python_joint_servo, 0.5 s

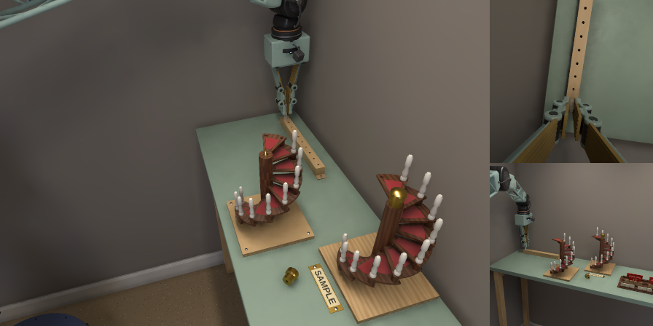R joints -17 75 41 0 64 108, 1065 321 76, 0 0 -100, -100 1 0, 8. Torso joints 270. Base. Camera 696 -617 652, 17 76 -63, 96 -27 -7
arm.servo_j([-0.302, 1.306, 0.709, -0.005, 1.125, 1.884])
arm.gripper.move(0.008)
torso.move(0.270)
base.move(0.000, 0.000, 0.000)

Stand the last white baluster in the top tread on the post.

arm.servo_j([-0.292, 1.233, 0.752, -0.001, 1.159, 1.812])
arm.gripper.move(0.000)
